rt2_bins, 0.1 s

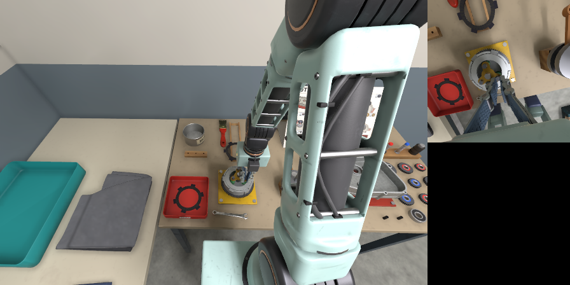R 345 22 121, 0 0 -100, 1 -100 0, 9. Base. Camera -3 137 753, 63 1 -77, 2 -100 0

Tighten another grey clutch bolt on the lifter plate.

0 128 128 128 128 128 128 242 128 128 128
